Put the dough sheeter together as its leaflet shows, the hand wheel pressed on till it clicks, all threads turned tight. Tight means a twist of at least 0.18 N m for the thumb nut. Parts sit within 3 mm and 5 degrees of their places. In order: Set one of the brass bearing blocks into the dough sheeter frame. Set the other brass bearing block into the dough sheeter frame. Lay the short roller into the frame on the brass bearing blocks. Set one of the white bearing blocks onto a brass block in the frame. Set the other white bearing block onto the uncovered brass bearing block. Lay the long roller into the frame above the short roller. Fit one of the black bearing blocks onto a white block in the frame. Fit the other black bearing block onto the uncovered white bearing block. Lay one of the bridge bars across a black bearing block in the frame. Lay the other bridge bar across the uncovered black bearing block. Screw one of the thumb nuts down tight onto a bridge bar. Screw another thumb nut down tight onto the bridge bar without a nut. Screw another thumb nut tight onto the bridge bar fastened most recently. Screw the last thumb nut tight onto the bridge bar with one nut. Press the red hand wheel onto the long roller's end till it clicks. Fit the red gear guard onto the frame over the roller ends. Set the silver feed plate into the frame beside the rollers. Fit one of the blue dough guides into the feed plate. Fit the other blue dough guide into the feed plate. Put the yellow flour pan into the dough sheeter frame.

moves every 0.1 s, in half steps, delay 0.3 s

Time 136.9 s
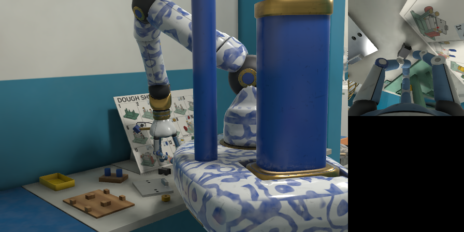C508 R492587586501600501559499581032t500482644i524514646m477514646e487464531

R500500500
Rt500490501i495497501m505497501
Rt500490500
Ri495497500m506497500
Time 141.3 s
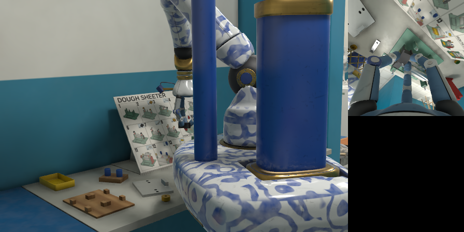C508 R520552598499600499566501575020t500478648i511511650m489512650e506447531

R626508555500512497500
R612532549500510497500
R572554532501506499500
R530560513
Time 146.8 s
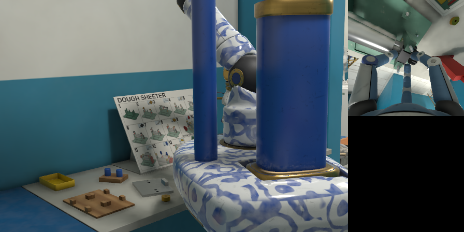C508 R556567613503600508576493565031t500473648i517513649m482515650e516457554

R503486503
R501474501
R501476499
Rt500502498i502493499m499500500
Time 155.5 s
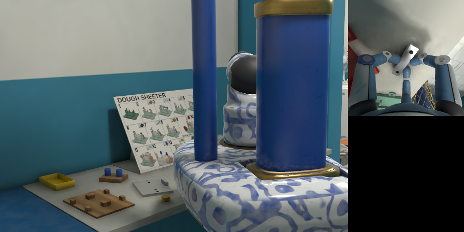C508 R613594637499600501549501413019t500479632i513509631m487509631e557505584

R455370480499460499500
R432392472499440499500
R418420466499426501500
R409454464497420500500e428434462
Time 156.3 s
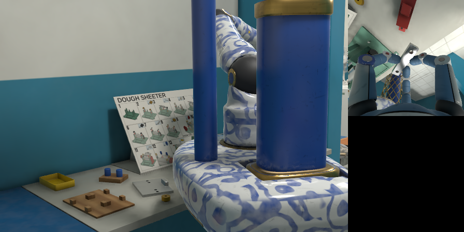C508 R590556628500600501594501466019t500479632i513509632m486509632e533472572

R408512462497418500500e457460455
R409512461497420500500e463462455
R415516464499424501500e470468456
R432522472499438501500
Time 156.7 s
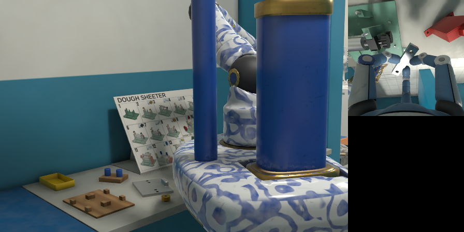C508 R571558620500600500597500525019t500479632i513509632m486509632e523462563

R456526482499458501500
R479518490499480501500
hold
R499500499500500500500
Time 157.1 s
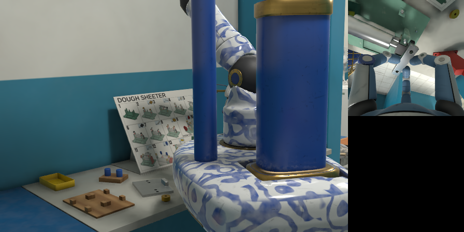C508 R556563614500600499575501566019t500479632i513509632m486509632e518458556

hold
hold
hold
hold
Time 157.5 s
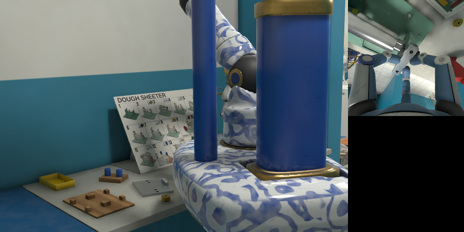C508 R556563614500600499575501566019t500479632i513509632m486509632e518458556

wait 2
R500500500501500499500
R500502500504498496500
R500504500504498496500
R500508500
R500510500
R500510500
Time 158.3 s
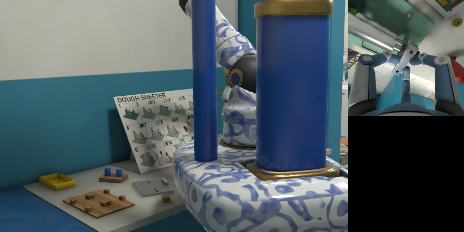C508 R556564614501600501574498567019t500479632i513509632m486509632e517458555

R500510500
R500510500
R500510500
R500510500
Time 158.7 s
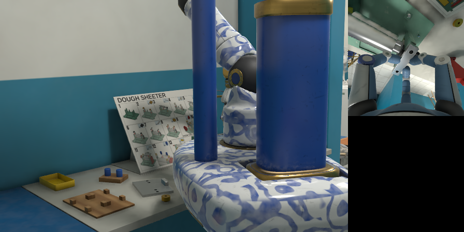C508 R556566614502600501574498567019t500479632i513509632m486509632e517458556

R500510500
R500510500
R500506500
R500498500
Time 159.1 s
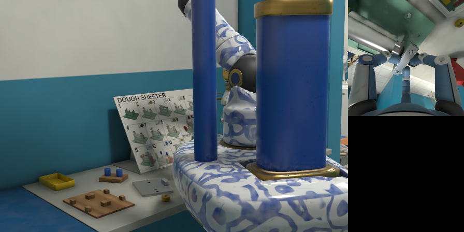C508 R556568614502600501574498567019t500479632i513509632m486509632e517460557

hold
hold
hold
hold
hold
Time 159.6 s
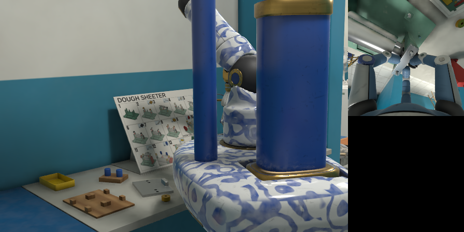C508 R556569614502600501574498567020t500479632i513509632m486509632e517460557

Ri500497499m501496498
Rt500502499i500498499m500499499
Rt500499500i501500500m499500500
Ri501501500m499500500
Rt500498500i502501500m498501500
Rt500498500i503501500m497501500
Rt500497500i503501500m497501500
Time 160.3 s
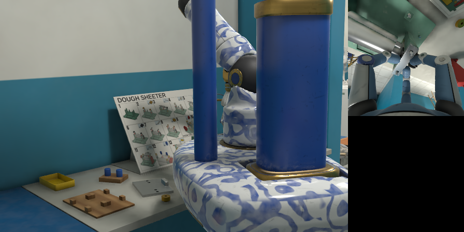C508 R556569614502600501574498567021t500477633i514510632m486509632e517460557

hold
Rt500501500i503501500m497502500
Ri503501501
Rm497501501
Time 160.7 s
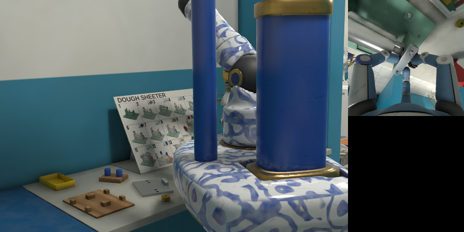C508 R556569614502600501574498567028t500475633i517511632m483511632e517460557

hold
Ri501500500
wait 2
R499464499t500498500i503501500m498501500
R490432493
R456432468t500498500
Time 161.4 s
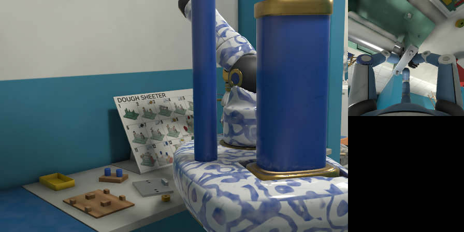C508 R556569614502600501574498567030t500476633i520512632m480512633e517460557

R422460442499502499500i501501500
R398486427e454466418
R389506421499502501500e453476420
R388514420
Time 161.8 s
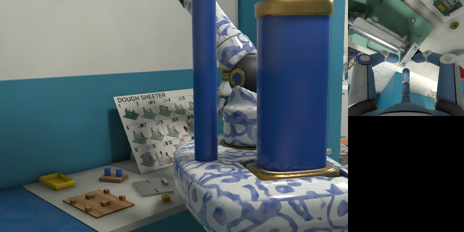C508 R545557606502600502575497566035t500474633i523513633m478513633e514451546

R388516420
R388514420
R389514419499502501500
R389514419e470498425
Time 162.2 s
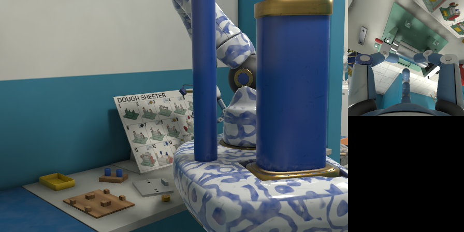C508 R524559592502600502575498566035t500474633i523513633m478513633e505446529

R391514417499502501500e469504427
R392514413e474506427
R396514411e483506429
R401514407499502501500e486508429
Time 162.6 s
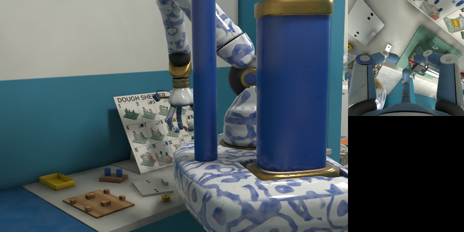C508 R501562575502600501576498565035t500474633i523513633m478513633e499446513

R405514403e488510429
R409514399e490510428
R413514394497500503500e494512429
R415514390e497514429
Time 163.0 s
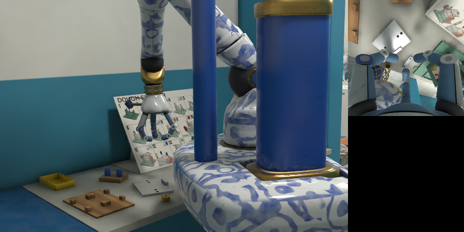C508 R480565556502600501577498564035t500474633i523513633m478513633e495447497

R420514390497502503500e498518431
R419514389e497522432
R420514390e500514455
R419514391499502501500e503504480
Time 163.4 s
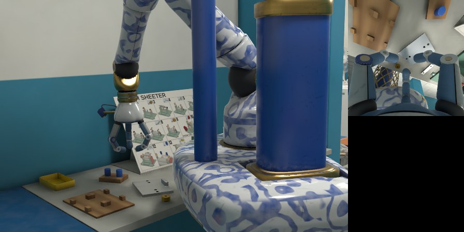C508 R462568534501600501577499564035t500474633i523513633m478513633e494451482

R419514391e500502497
R419512391e491510494
R419512389e484518493
R420512390497502503500e477524492
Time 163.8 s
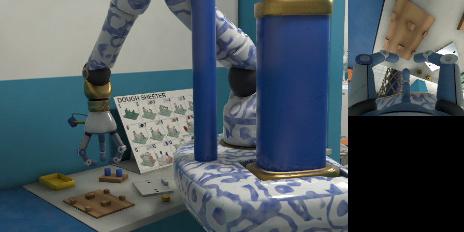C508 R446571511501600501578499563035t500474633i523513633m478513633e494454475

R422514397e475530497
R436512417e475528500
R456512442e482526496
R477508472
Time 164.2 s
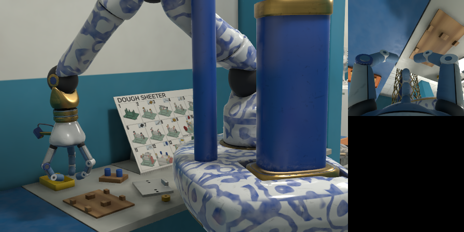C508 R429574488501600500578499562035t500474633i523513633m478513633e489459473

R491502492
hold
hold
R501500501
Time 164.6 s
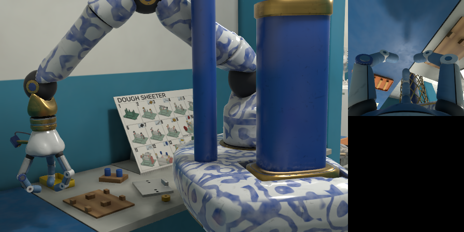C508 R423576480500600500578500562035t500474633i523513633m478513633e487463472

Re499494513
Re497490523
hold
Re499496513
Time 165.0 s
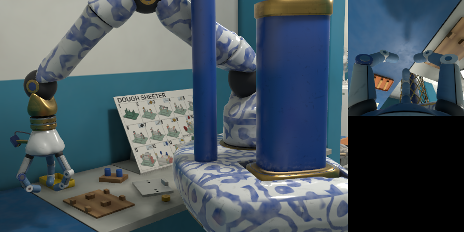C508 R423576480500600500578500562035t500474633i523513633m478513633e487463473

hold
hold
hold
hold
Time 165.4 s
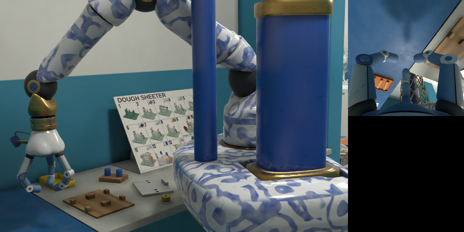C508 R423576480500600500578500562035t500474633i523513633m478513633e486462476

B501498500
B504492500
B509484500
B514476500
B518469500
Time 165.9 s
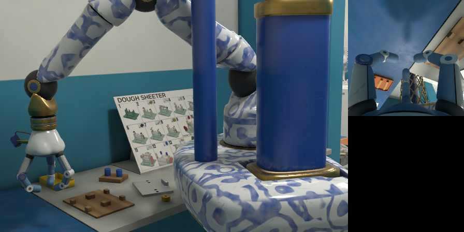C508 R424576481500600500578500562035t500474633i523513633m478513633e487462476

B522462500
B525456500
B529450500
B531445500
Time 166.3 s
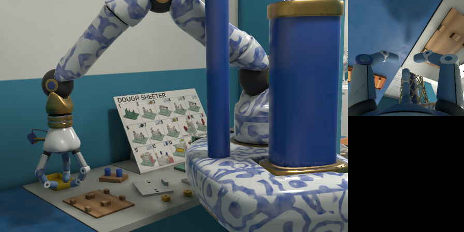C508 R435576490500600500578500562035t500474633i523513633m478513633e498462486

B534442500
B535439500
B536437500
B536436500
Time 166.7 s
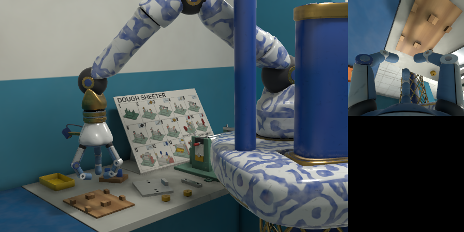C508 R454576507500600500578500562035t500474633i523513633m478513633e517462502

B536437500
B536438500
B534441499
B532444500
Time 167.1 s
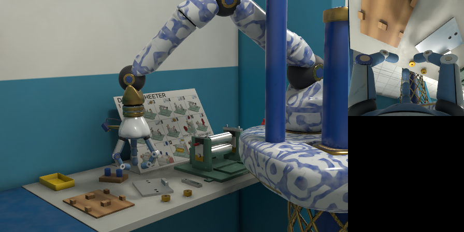C508 R477576526500600500578500562035t500474633i523513633m478513633e541462521

B530448500
B527454500
B523460500
B519467500
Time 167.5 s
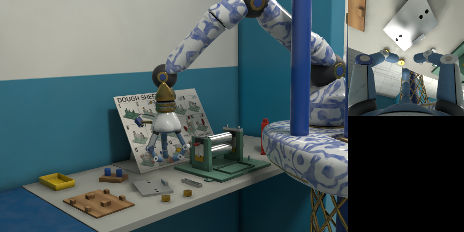C508 R498576544500600500578500562035t500474633i523513633m478513633e561462539

B515474500
B511481500
B506489500
hold
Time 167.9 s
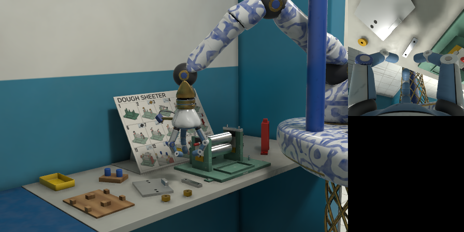C508 R511576555500600500578500562035t500474633i523513633m478513633e574462550

hold
hold
hold
hold
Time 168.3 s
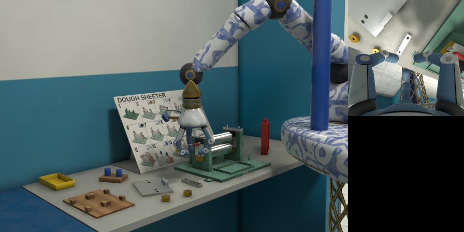C508 R513576556500600500578500562035t500474633i523513633m478513633e576462552

R500536497
R499572493
R499586493
R499572496
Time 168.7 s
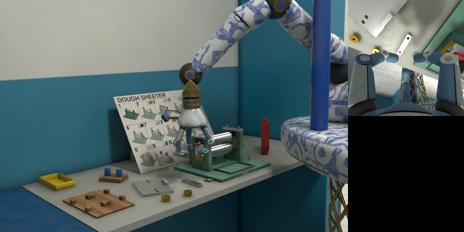C508 R513578556500600500578500562035t500474633i523513633m478513633e575463552

R501544499500500503500
hold
hold
hold
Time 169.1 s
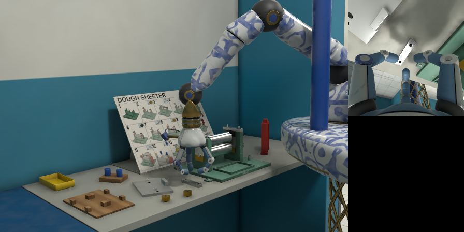C508 R513593555500600500578500562035t500474633i523513633m478513633e570472550

hold
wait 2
R500516500
R501530501500502500500
R501534501
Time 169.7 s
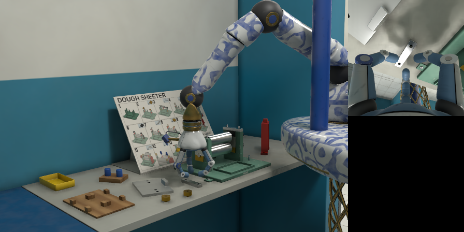C508 R513593555499600500578501562035t500474633i523513633m478513633e570472550

R501526501
R503516500
hold
hold
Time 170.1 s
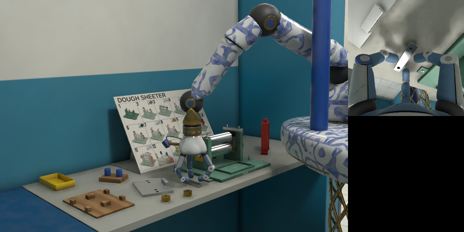C508 R513599555500600500579500561035t500474633i523513633m478513633e568476550

hold
R500500500
R500504500
R500508500
R500508500
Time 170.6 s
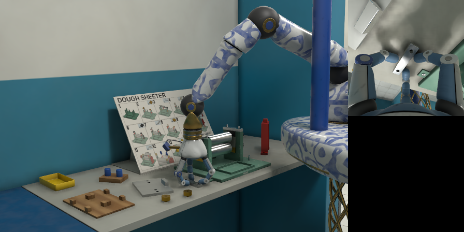C508 R513600555499600500579500561035t500474633i523513633m478513633e567476550

R500500500
hold
Rm499501501
hold
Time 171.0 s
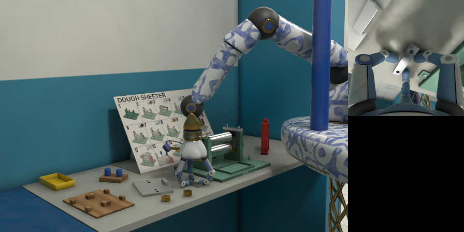C508 R513601555499600500579501561035t500474632i523513632m478513632e567476550

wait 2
Rt500502500i498499500m501499500
Rt500505500i496498500m504498500
hold
Rt500504500i496498500m504498500
Rt500503500i496498500m504498500
Rt500498500i496497500m504497500
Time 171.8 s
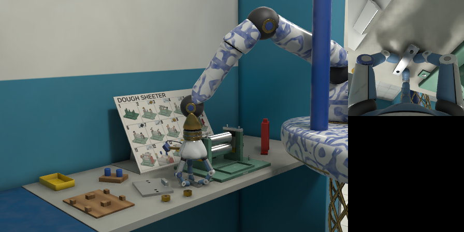C508 R513601555500600500579500561029t500478633i520512632m481511632e567476550

R500502500i501500500m504497500
Rm504497500
Rt500502499i499499499m500499499
R499504501t500505498i495497497m501499498
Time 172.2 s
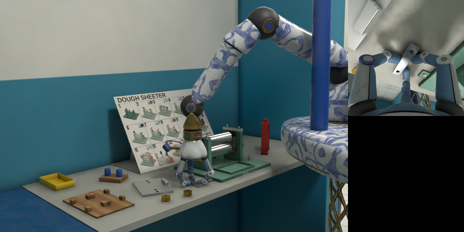C508 R513601555499600500579501561024t500477633i517510632m485509632e567476550

Rt500507497i493495496m503497497
R501502501t500505498i494496497
Ri497496499
hold
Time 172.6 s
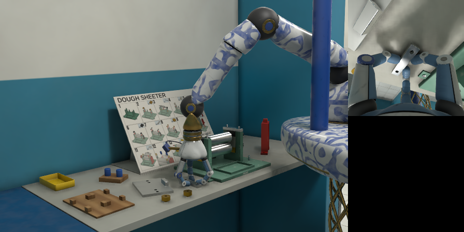C508 R513601555499600500579501561021t500479632i515510631m486509631e567477550

R500502500
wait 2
R501464501
R500422503i500495499m502495499
R503382511i497497498m503496498
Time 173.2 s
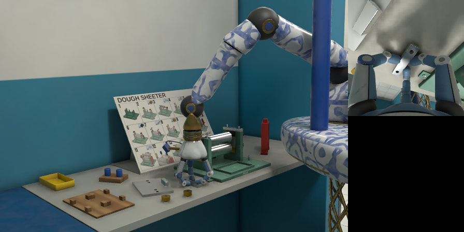C508 R513601555499600500579501561019t500479632i513509631m487509631e567477550

R509368525500498497500
R519372552500496497500
R527388580501496499500
R534418607500494500500
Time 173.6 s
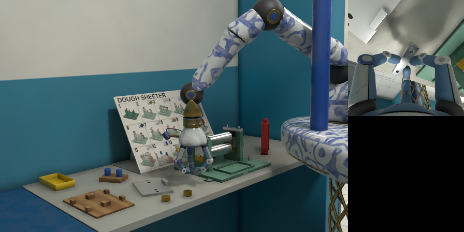C508 R514580558499600500579501562018t500479632i512509631m488509631e575463552

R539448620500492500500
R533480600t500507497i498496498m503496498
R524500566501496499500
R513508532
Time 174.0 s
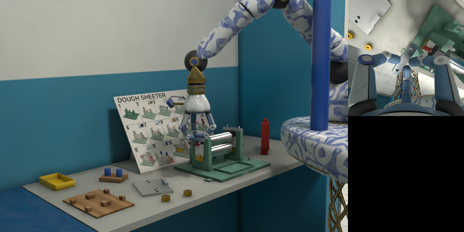C508 R520564575499600500577501564016t500479632i511509630m489509631e584450563

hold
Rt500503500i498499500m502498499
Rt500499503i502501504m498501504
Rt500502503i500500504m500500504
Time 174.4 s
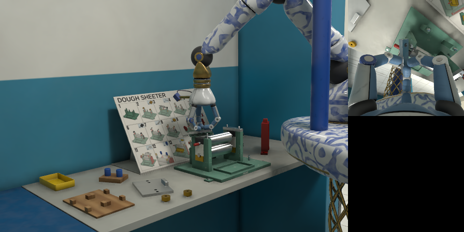C508 R524563587499600500575501566008t500485630i509505629m491505629e585449568

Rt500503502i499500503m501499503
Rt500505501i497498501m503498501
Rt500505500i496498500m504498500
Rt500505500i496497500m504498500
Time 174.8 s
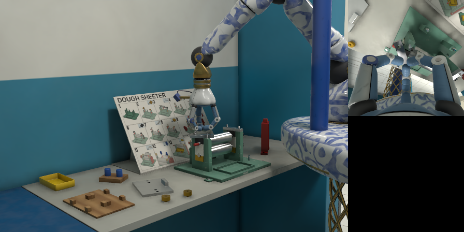C508 R524563587500600500575500566006t500487632i509505632m491505633e584449567

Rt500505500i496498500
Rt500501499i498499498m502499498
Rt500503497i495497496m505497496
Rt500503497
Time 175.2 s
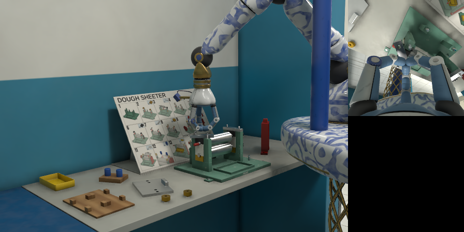C508 R524563587500600500575500566000t500492633i507504634m493504634e584449567

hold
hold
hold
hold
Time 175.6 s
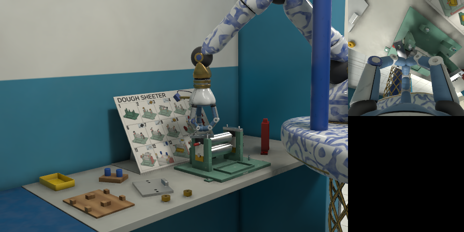C508 R524563587500600500575500566000t500492633i507503633m493503633e584449567

hold
R500498500500496500500
R497492500500482500500t500501499i497499498m503499498
R492484500500464500500t500493500i505504499m495504499
R489484500500446500500t500485500i513508499m487508499
R486490500500432500500t500483502i515509500m485509500
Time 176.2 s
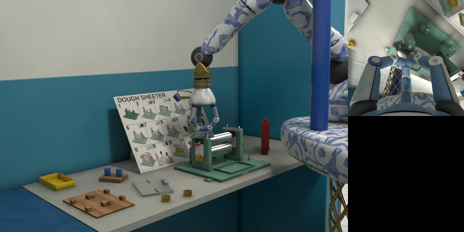C508 R524563587500600500571500570000t500492633i507503633m493503633e585449568

R484494501500428500500t500488500
R484496501500430500500
R489498500500442500500m497502500
R492502500500460500500
